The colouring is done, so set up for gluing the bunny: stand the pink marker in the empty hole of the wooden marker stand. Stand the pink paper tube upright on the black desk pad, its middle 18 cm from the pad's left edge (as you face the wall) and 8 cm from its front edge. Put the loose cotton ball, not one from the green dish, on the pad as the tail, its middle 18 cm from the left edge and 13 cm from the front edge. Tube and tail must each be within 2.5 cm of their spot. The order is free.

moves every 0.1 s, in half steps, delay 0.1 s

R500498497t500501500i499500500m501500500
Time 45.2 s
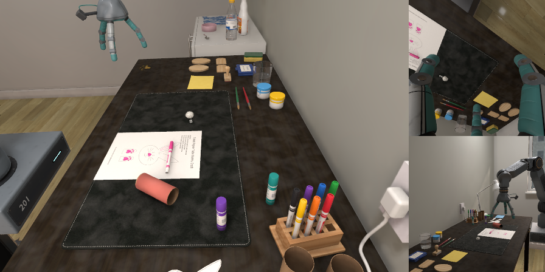C536 R427562464500600500498500600142t500418647i571541647m429541647e385476401

R507504495500502500500t500512500i490494500m510494500
R521512491500506500500
R541526482500512500500t500510499i491495499m509495499
R560538475500518500500t500507499i491495499m509495499
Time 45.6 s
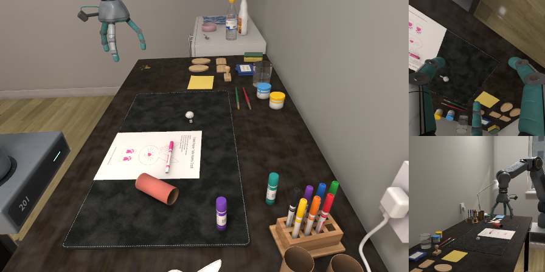C536 R428564463500600500500500600125t500429647i561535647m439535647e386477401

R577550468500522500500t500506500i490495500m510495500
R588558464500524500500t500505500i490494500m510494500
R595562462501526498500t500506500i489494500m511494500
R596564460501528498500t500507500i490494500m510494500
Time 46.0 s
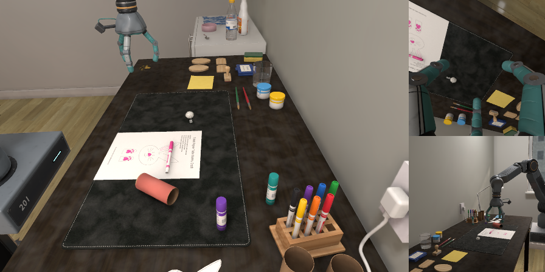C536 R444574457500600500515500599100t500438646i548528647m452528647e396482403

R597564462501528498500t500508500i490494500m510494500
R599566460500528500500t500509500i490494500m510494500
R599564460500526500500t500509500i490494500m510494500
R597564459500526500500t500509500i490494500m510494500
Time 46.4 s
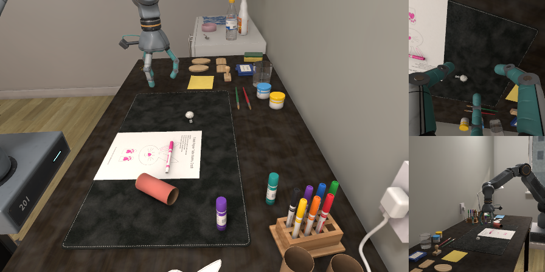C536 R461586451499600500531500595074t500449646i536521647m464521647e408489404

R592560462500526497500t500511500i490494500m510494500
R584556466500524497500t500512500i491495500m509495500
R567546473500518497500t500512500i496497500m504497500
R549534479501514498500t500512500i497498500m503498500
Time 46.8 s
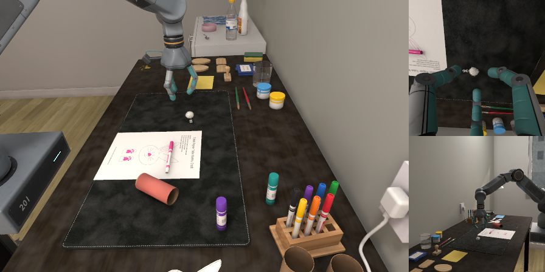C536 R476596445500600500545500589049t500463647i526515647m474515647e419499404

R530518486t500503499i494497498m506497498
R515508492t500512496i481489492m519489492
Rt500505499i495497498m505497498
R500498497t500515496i487492494m513492494
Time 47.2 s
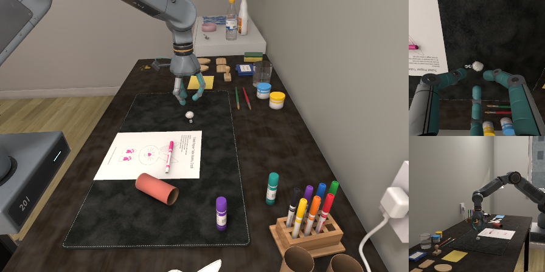C536 R481599444500600500548500588023t500474644i514508642m486508642e422501404

Rt500498502i510506504m490506504
hold
Rt500493503
hold
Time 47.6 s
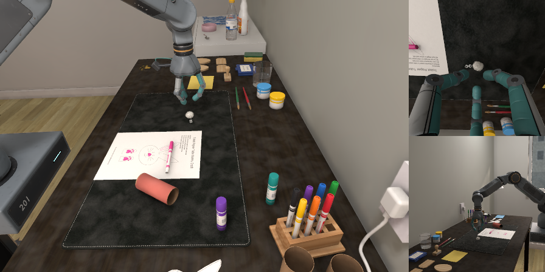C536 R481599443500600500548500588037t500473646i522513646m478513646e422501403

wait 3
R498496499
R498494496
hold
hold
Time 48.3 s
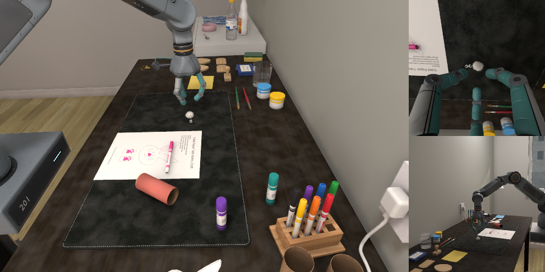C536 R480599443500600500548500588040t500472647i524514646m476514646e422501403

R498498499
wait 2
R498510499
R500526500
R499550502
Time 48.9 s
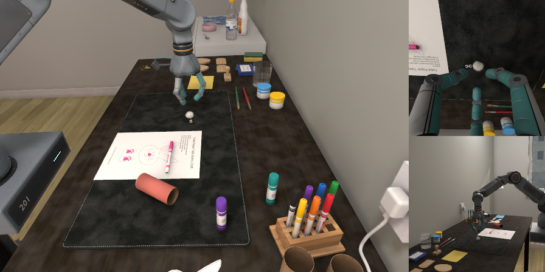C536 R480599443500600500548500588040t500472647i524514646m476514646e422501403

R500570503
R499574502
R499562502
R497540500
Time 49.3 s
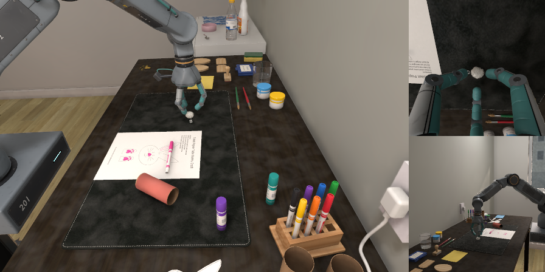C536 R480610444500600500548500588040t500472647i524514646m476514646e425506406

R498520499
hold
hold
Rt500501500
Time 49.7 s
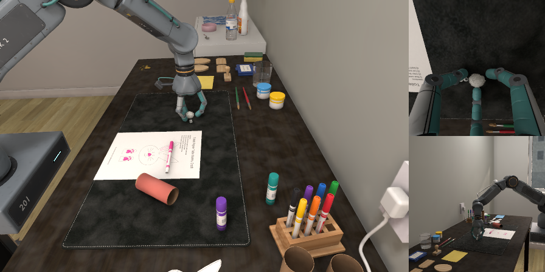C536 R480615444500600500548500588039t500472646i524514646m476514646e426509407

Rt500512500i491494500m510494500
hold
Rt500510500i490495500m509495500
Rt500504498i495498498m504497498
Rt500507497i492495496m508495496
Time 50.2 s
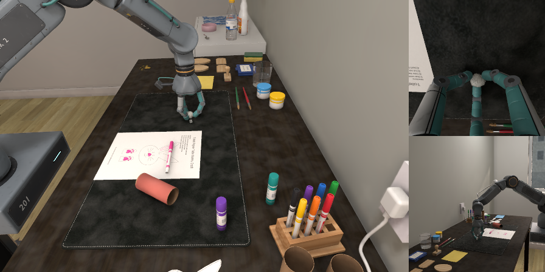C536 R480615444500600500548500588020t500482647i516509647m484509647e426509407

Rt500507497i492495496m508495496
hold
hold
hold
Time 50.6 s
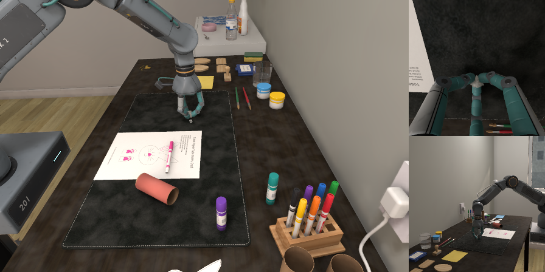C536 R480615444500600500548500588007t500488645i510505644m490505644e426509407

R496478499500498500500
R489460501500494500500
R471442504500484500500
R450442510500474500500
R430456515500464500500
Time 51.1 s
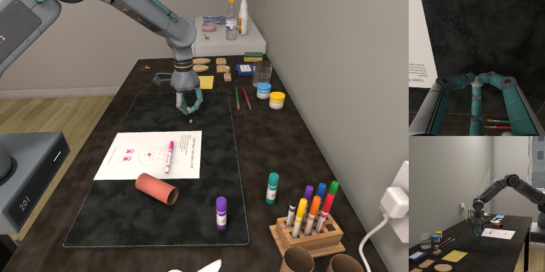C536 R479610445500600500544500590007t500488645i510505644m490505644e424505406

R418476520500458500500
R412494521499456502500
R412504521499456502500
R425526515500462500500
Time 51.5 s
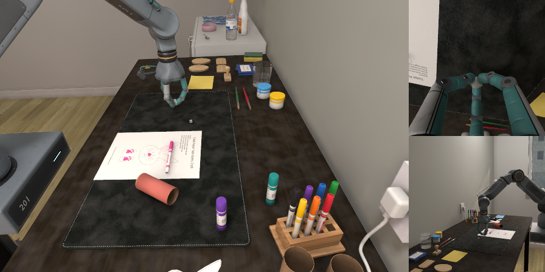C536 R466605448500600500522500597007t500488645i510505644m490505644e415497407

R441544511500470500500
R464554506502480501500
R479548503502486501500
R490530499
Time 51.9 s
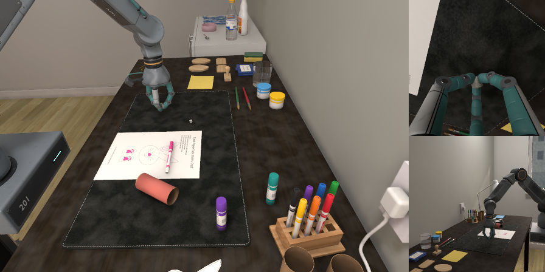C536 R454611450500600500502500600007t500488645i510505644m490505644e411496410

R496512499500498500500
hold
hold
hold
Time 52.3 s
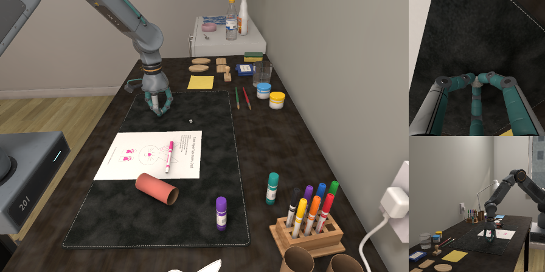C536 R453615451500600500500500600007t500488645i510505644m490505644e412498412

Rt500501499i498499499m502499499
Rt500496501i504502501m497502501
Rt500489502i510506503m491506503
Rt500488502i511507503m489507503
Rt500491501i509506502m491506502
Rt500494501i505503501
